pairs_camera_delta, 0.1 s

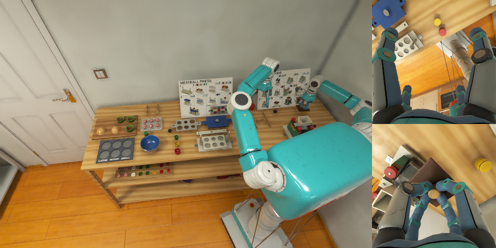R 838 -127 1418, 5 66 75, 100 -6 -2, 14, tips 0 -13 123, 13 0 123, 0 14 123, -14 0 123. L 428 -154 1156, 4 65 76, 94 -29 20, 126, tips 0 73 123, 73 0 123, 0 -73 123, -73 0 123. Base. Camera 1211, -4 -65 -76

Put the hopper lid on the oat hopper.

R: position x=-7 y=+2 z=-39 rotation rx=-0.4 ry=-0.7 rz=-0.7 grip=-14 thumb thumb_x=+0 thumb_y=+11 thumb_z=-6 index index_x=-17 index_y=+0 index_z=-9 middle middle_x=+0 middle_y=-16 middle_z=-9 ring ring_x=+16 ring_y=+0 ring_z=-9 | L: position x=+0 y=+0 z=+0 | base forward=+0 left=+0 turn_left=+0.0
